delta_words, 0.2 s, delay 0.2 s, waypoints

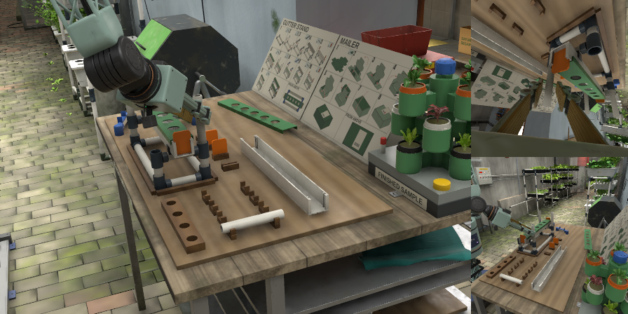R -128 430 1274, 34 57 74, -91 0 42, 38. Base. Camera 628, -3 39 92, 100 7 0

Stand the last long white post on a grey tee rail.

R left 11 up 20 near 59 tipnear 1
